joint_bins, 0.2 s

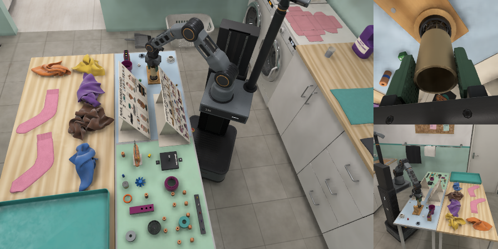R joints 102 44 92 0 44 -98, -43 -494 120, -1 -1 -100, 6 100 -1, 44. Torso joints 558. Base. Camera 1155 15 1347, -55 -11 -83, -29 95 7

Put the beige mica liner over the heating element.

128 130 128 128 126 128 93 128 128 128 128
